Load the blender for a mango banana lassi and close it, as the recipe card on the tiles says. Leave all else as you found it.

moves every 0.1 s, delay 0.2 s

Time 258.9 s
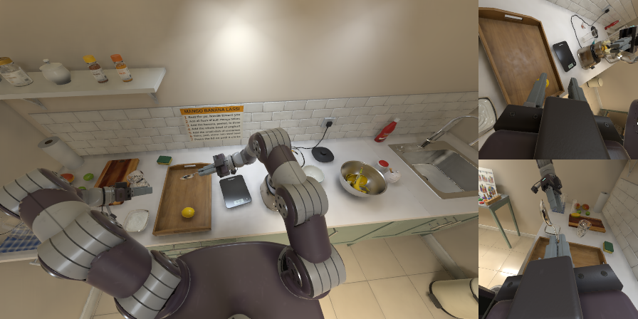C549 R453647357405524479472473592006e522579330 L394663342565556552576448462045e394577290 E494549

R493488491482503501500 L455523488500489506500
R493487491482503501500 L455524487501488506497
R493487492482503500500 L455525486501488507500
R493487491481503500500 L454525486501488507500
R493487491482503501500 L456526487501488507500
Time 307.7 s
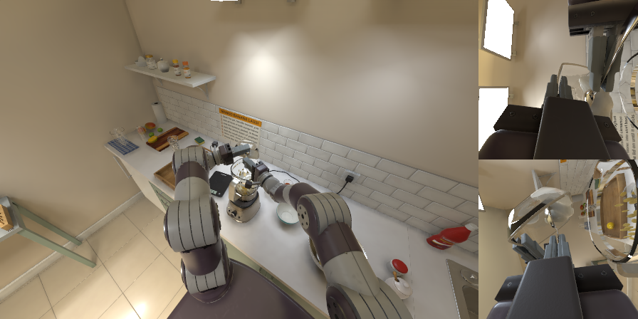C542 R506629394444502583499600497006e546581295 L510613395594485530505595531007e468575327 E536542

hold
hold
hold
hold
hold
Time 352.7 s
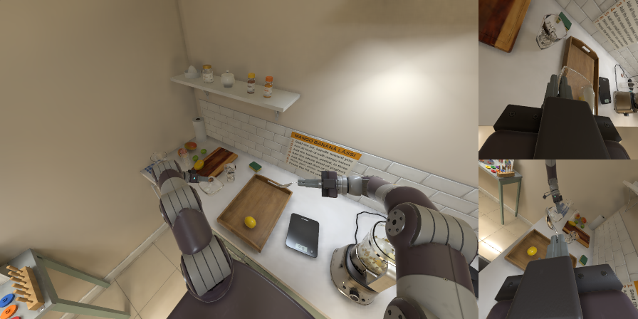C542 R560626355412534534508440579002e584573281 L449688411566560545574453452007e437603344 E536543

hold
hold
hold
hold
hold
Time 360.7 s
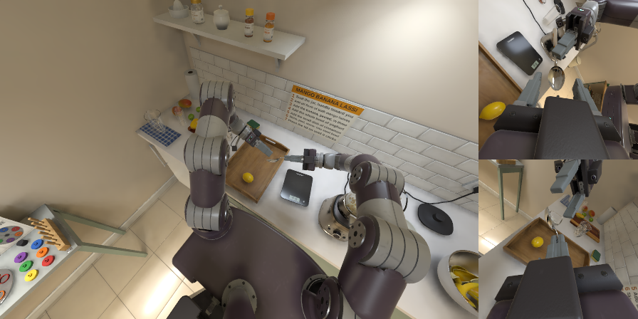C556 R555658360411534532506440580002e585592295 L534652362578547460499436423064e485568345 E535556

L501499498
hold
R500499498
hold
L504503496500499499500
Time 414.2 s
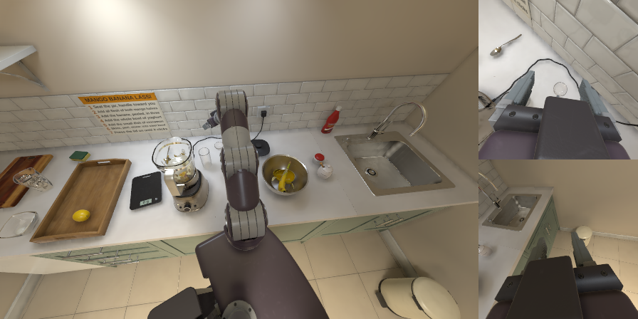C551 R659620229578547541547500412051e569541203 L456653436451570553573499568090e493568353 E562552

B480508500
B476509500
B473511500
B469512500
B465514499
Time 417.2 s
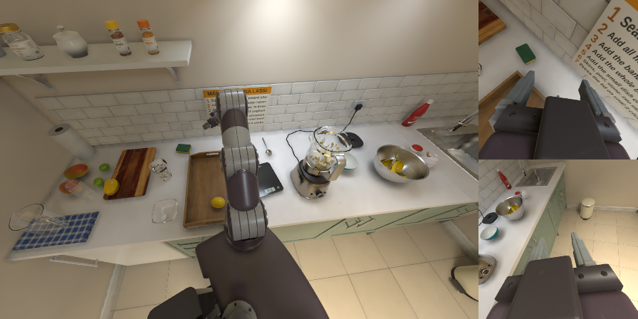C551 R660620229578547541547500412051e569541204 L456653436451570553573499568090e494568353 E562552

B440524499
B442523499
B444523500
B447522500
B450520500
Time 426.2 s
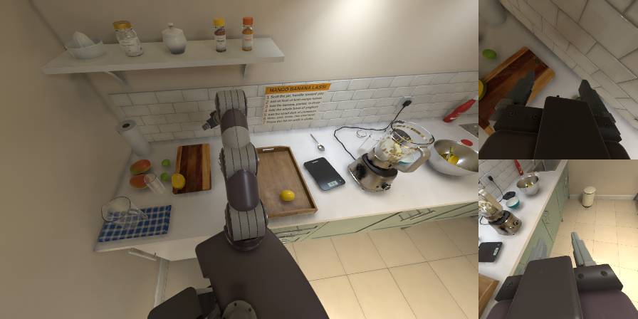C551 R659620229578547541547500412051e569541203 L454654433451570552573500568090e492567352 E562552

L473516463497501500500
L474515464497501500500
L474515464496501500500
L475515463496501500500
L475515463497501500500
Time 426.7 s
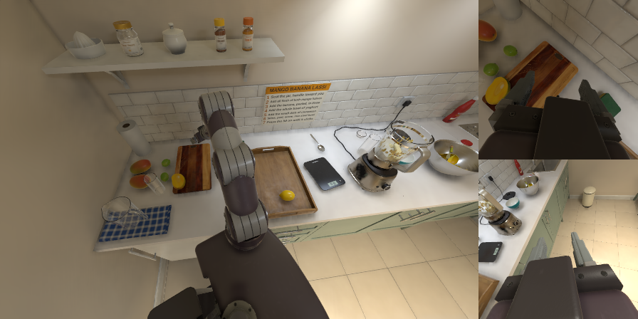C551 R660619229578547541547500412051e569541204 L439663414453573549575504566090e483566346 E562552

L475515463497501500500
L476514463497502499500
L476513463498502499500
L477514463498502499500
L478515464498503498500
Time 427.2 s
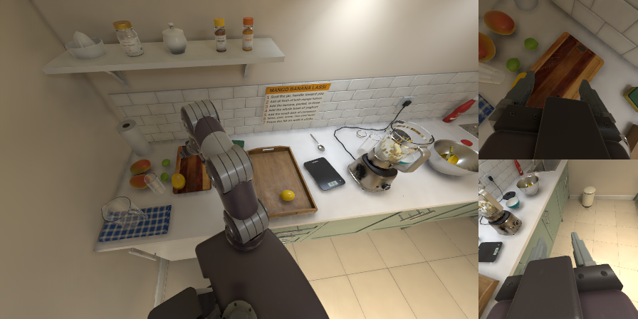C551 R660619229578547541547500412051e569541204 L425673393456576547578507563090e470569335 E562552

L479515467500504498500
L482516470501504497500
L487517479501506497500
L491520488501507497500
L492531495501504498500
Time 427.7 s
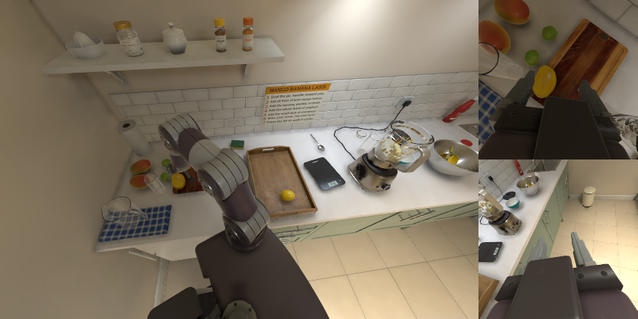C551 R660619229578547541547500412051e570541204 L414682375463579549582503557090e457574327 E562552

L492538500501501499500
L495526501
L499508500
hold
hold
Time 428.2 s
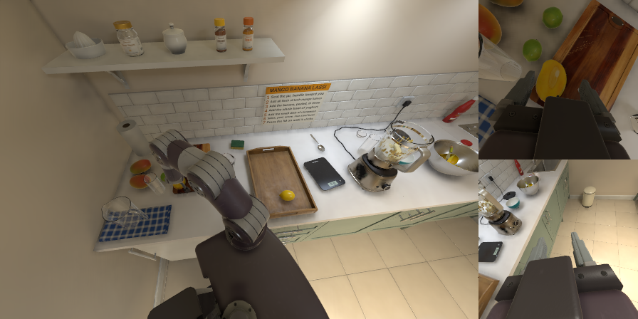C551 R660619229578547541547500412051e570541204 L410697374468579553585499552090e450586328 E562552

hold
hold
L501500501
L501500501
hold
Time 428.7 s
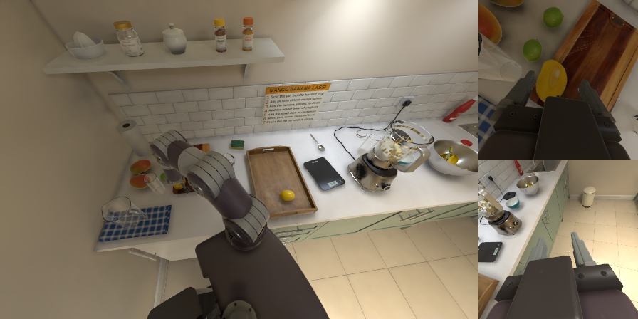C551 R660619229578547541547500412051e569541204 L410696374468579553585500553090e450586328 E562552

L501499500
hold
hold
hold
hold
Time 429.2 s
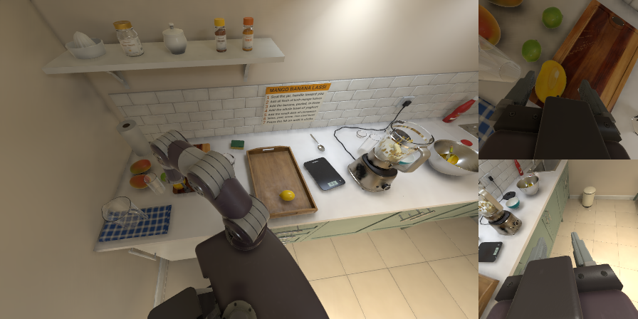C551 R660619229578547541547500412051e570541204 L410697374468579553585500553090e450587329 E562552

hold
hold
hold
hold
hold
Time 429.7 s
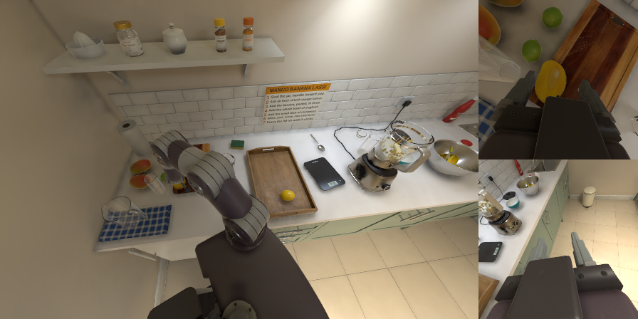C551 R660619229578547541547500412051e570541204 L410697374468579553585500553090e450587328 E562552

hold
hold
hold
hold
hold
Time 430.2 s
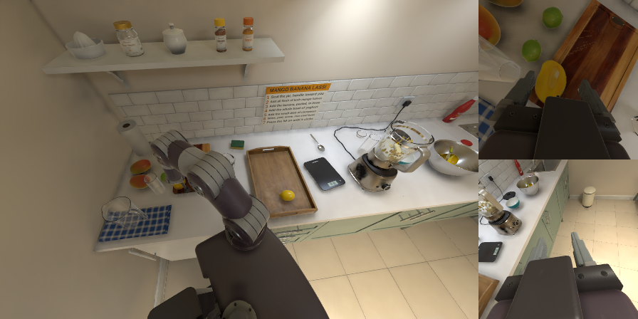C551 R660619229578547541547500412051e570541204 L410697374468579553585500553090e450587328 E562552

hold
hold
hold
hold
hold
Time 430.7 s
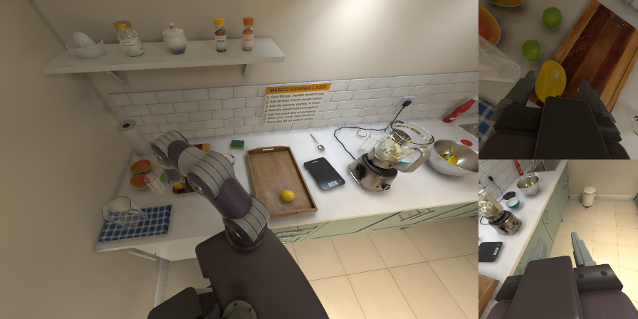C551 R660619229578547541547500412051e570541204 L410697374468579553585500553090e450587328 E562552

hold
hold
hold
hold
hold
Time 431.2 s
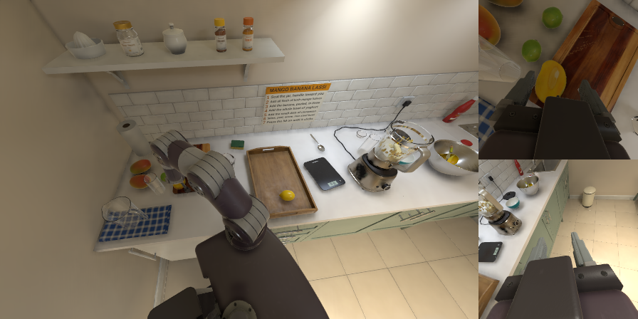C551 R660619229578547541547500412051e570541204 L410697374468579553585500553090e450587328 E562552

hold
hold
hold
hold
hold
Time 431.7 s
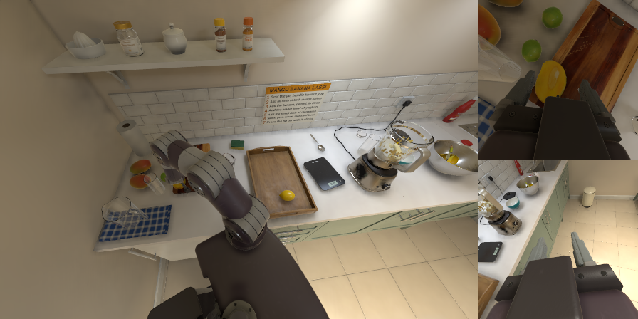C551 R660619229578547541547500412051e570541204 L410697374468579553585500553090e450587328 E562552

hold
hold
hold
hold
L495510499500502500504
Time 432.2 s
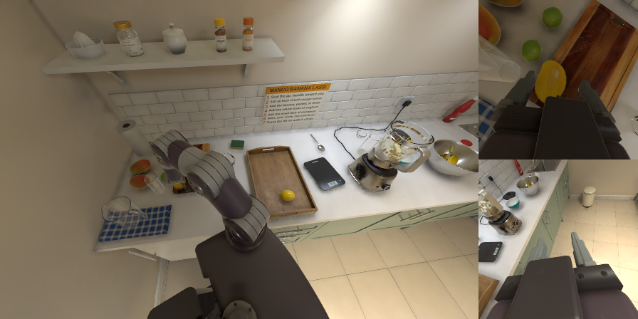C551 R660619229578547541547500412051e570541204 L410697374468579553585500553090e450587328 E562552

L490520499500503500500
L492521499500503500500
L497517499
L499514499
L501512499
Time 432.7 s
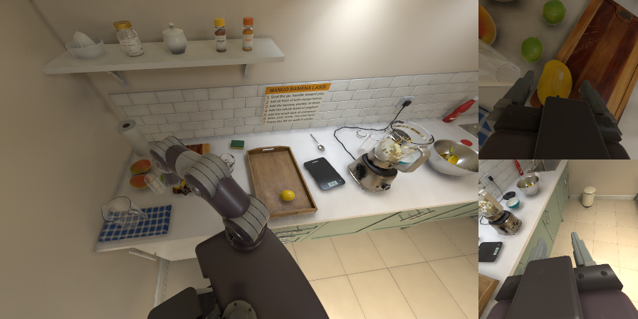C551 R660619229578547541547500412051e570541204 L407705374470579554587499549094e446595329 E562552

L502507499
L501501499
hold
L501499499500500500490
hold
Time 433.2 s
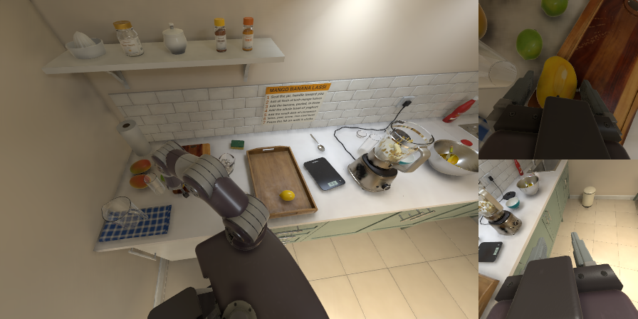C551 R660619229578547541547500412051e570541204 L407709374470579554587500549094e446599329 E562552

hold
hold
hold
hold
hold
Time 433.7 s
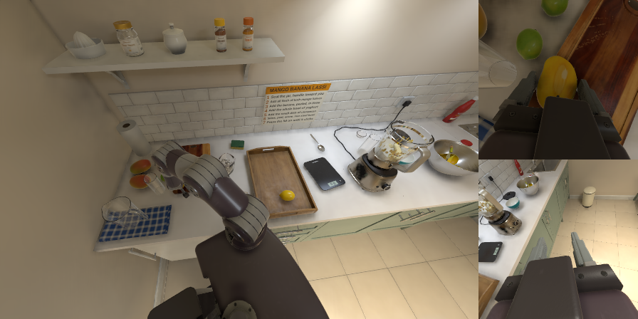C551 R660619229578547541547500412051e570541204 L407709374470579554587499549084e446599329 E562552

hold
L501498499
hold
hold
L501499499
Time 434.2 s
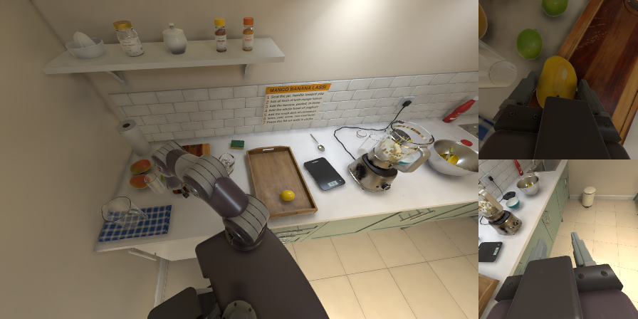C551 R660619229578547541547500412051e570541204 L407709374470579554587499549084e446599329 E562552

hold
L501499499500500501494
hold
L501499499500500500494
hold
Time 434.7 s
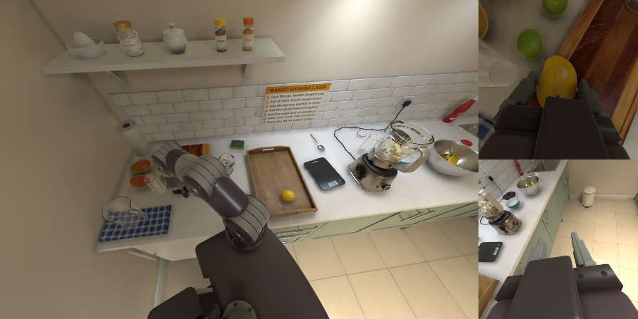C551 R660619229578547541547500412051e570541204 L407709374470579554587500549078e446599329 E562552

L501499499500500500494
hold
L501499499500500500494
hold
L501499500500500500494
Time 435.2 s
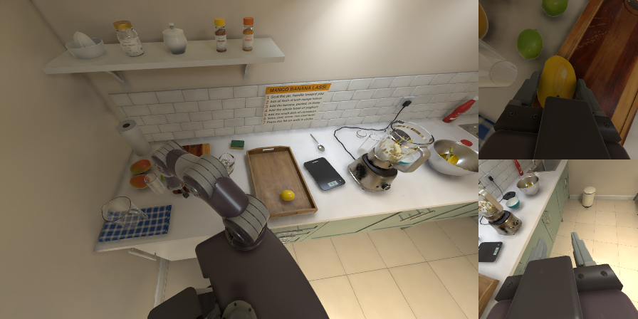C551 R660619229578547541547500412051e570541204 L407709374470579554587500549073e446599329 E562552

hold
L501499499500500500504
hold
hold
L501490500500500500504
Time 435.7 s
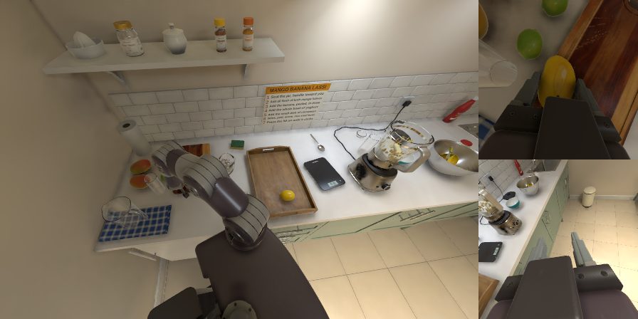C551 R660619229578547541547500412051e570541204 L407709374470579553587500549071e446599329 E562552

L502480500
L504466503
L509457506
L517456513501499500500
L525462521502498500500
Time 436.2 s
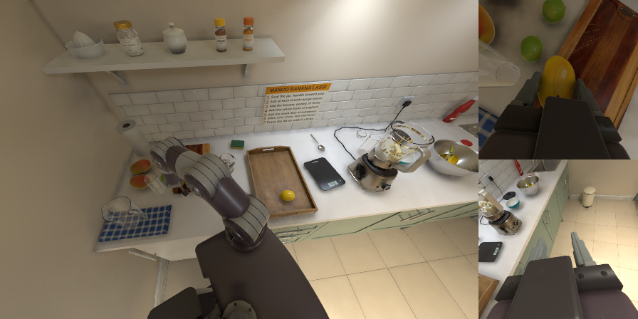C551 R660619229578546541547500412051e570541204 L408701374470579553587500549070e448591328 E562552

L531468529502498501500
L535472533502498501500
L538474534502497501500
L538474534502497501500
L538474534502497501500
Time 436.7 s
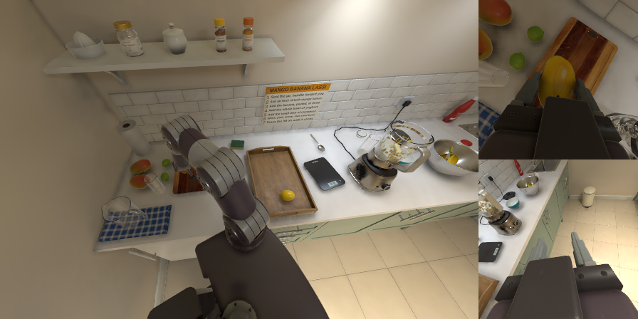C551 R660619229578547541547500412051e569541204 L421682387466577554585500553070e462575333 E562552

L537474533502497501500
L537474533502498501500
L537474534503498500500
L536474534503497500500
L535473533502497501500
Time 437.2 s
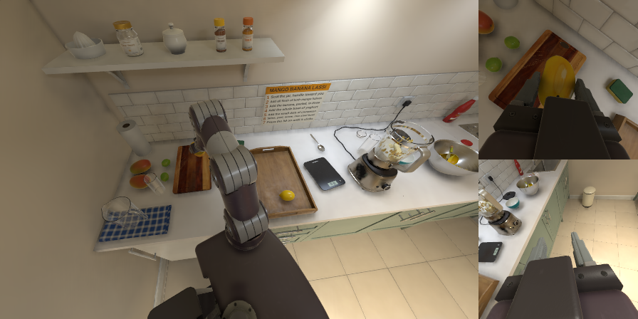C551 R659619229578547541547500412051e569541204 L440668406461575554582501558070e480567340 E562552

L536473533502497501500
L536474533503497501500
L536473533503497501500
L534474530502497501500
L521484518
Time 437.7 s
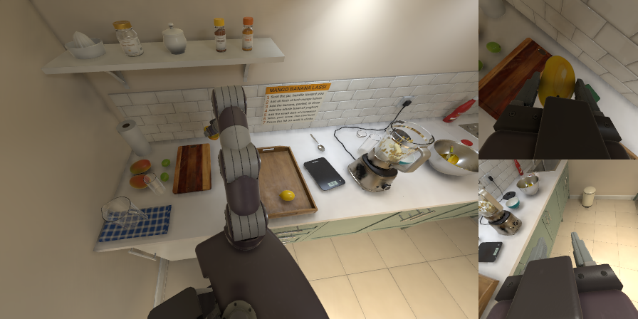C551 R659620229578547541547500412051e569541204 L460655425456572554578500563070e494562347 E562552

L507494505
L499498499501500500500
hold
hold
L500498498
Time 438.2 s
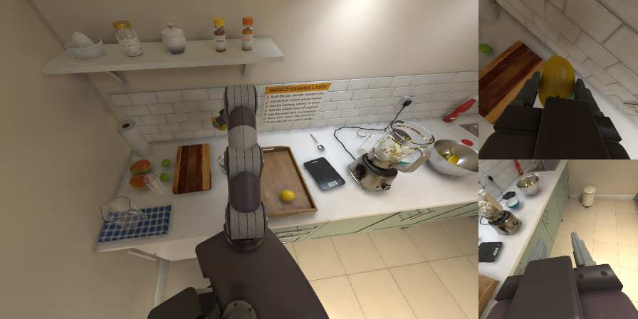C551 R659620229578547541547500412051e569541204 L469649433454571554576500565070e500562349 E562552

hold
L500498498
L499498497
hold
hold
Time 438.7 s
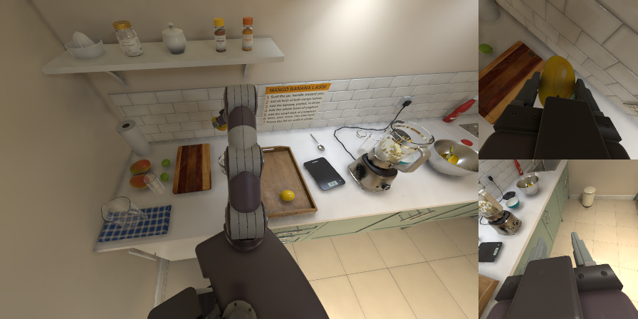C551 R659620229578547541547500412051e569541204 L469648433454571554576500565070e500562349 E562552

hold
hold
hold
hold
hold
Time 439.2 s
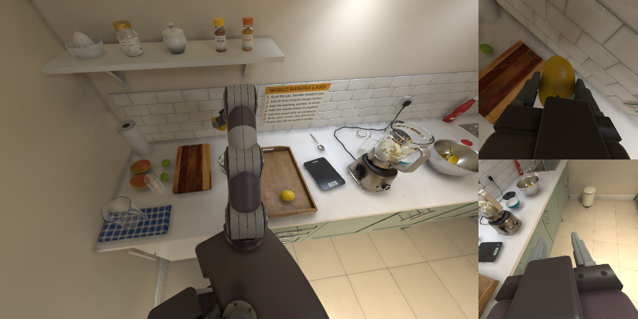C551 R659620229578547541547500412051e569541204 L469648433454571554576500565070e500562349 E562552

hold
hold
hold
hold
hold
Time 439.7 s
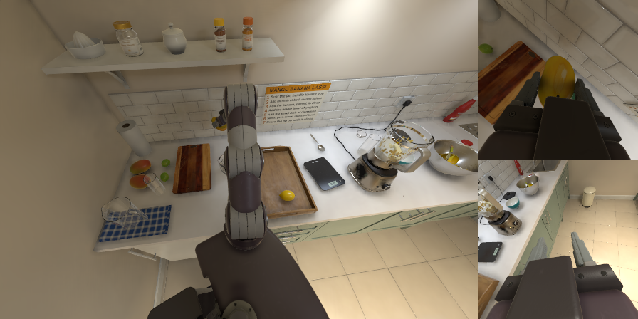C551 R659620229578547541547500412051e569541204 L469648433454571554576500565070e500562349 E562552

hold
hold
hold
hold
hold
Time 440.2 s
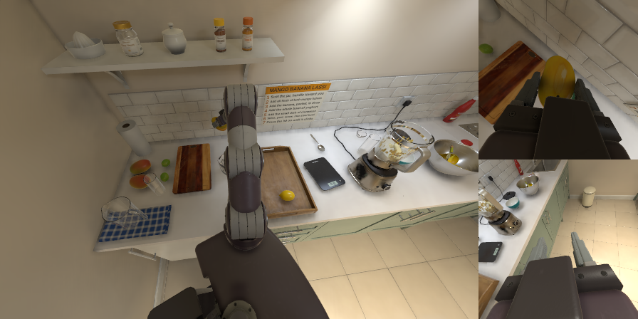C551 R659620229578547541547500412051e569541204 L469648433454571554576500565070e500562349 E562552

hold
hold
hold
hold
hold
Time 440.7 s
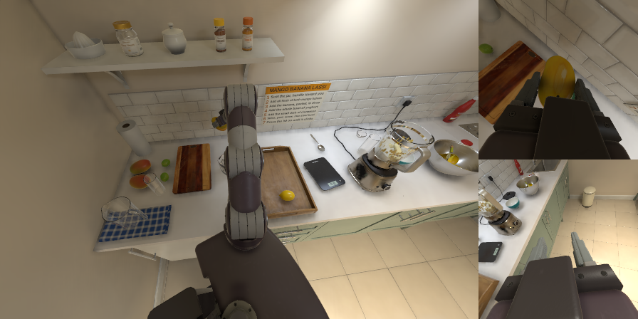C551 R659620229578547541547500412051e569541204 L469648433454571554576500565070e500562349 E562552

hold
hold
hold
hold
hold
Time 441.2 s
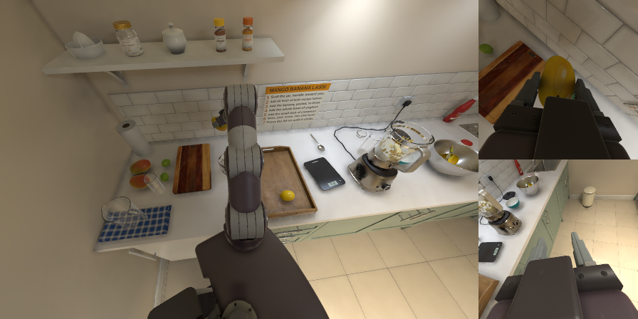C551 R659620229578547541547500412051e569541204 L469648433454571554576500565070e500562349 E562552

hold
hold
hold
hold
hold
